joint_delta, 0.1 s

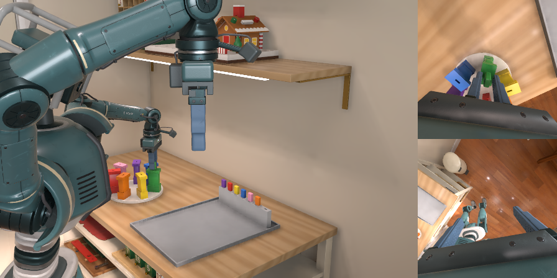R joints -16 145 43 78 -39 110 -153, 388 -283 540, 0 0 -100, 0 -100 0, 110. L joints 76 113 -93 80 -82 76 -45, 181 702 127, 0 0 -100, -19 -98 0, 24. Torso joints 469. Base. Camera 402 -987 737, 0 96 -28, 100 -1 -1

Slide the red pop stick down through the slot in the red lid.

L496505523504497519501500 B500500500
